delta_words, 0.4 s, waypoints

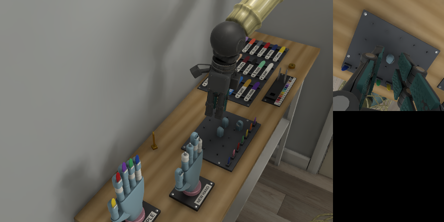R 125 674 754, -6 100 1, 39 2 92, 27. Camera 791, -2 67 74, 100 3 0

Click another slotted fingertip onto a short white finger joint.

R right 27 down 53 away 58 tipnear 1 cw 20 tipright 2
